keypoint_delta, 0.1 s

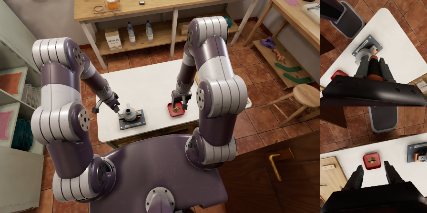R 111 744 398, 0 100 0, -97 0 -24, 60. L -261 747 370, 1 100 1, -75 0 66, 30. Base. Head -13 63. Camera 970, 0 89 46, 100 0 0

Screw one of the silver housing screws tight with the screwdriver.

R500500501 L502507500528499487466499514 B500500500
